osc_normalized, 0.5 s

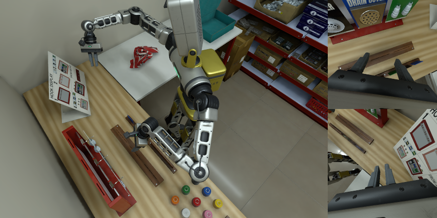R 523 -291 325, 14 48 -87, 96 -28 0, 15. L 413 212 202, 45 -11 -88, -14 -99 5, 72. Base. Camera 381 631 1147, -16 -51 -84, -96 29 1

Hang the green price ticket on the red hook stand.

[0.000, 0.000, 0.000, 0.000, 0.000, 0.000, 0.73, -0.240, -0.381, -0.377, 0.053, -0.060, 0.540, -0.31, 0.000, 0.000, 0.000]
